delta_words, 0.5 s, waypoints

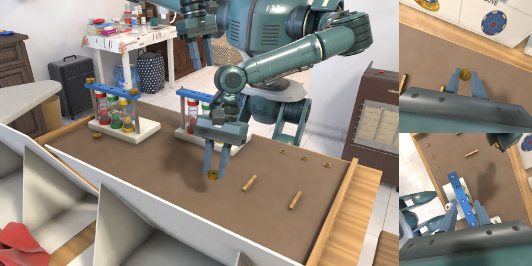R 12 255 866, 20 96 -19, -69 -1 -72, 39. L 32 426 599, -16 94 -31, -90 0 45, 25. Base. Camera 526, 0 48 88, 100 0 0

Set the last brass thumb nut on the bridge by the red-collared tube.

R left 103 up 16 near 51 tipaway 5 cw 14 tipleft 3 L right 30 up 60 away 99 ccw 10 close 25 B500500500
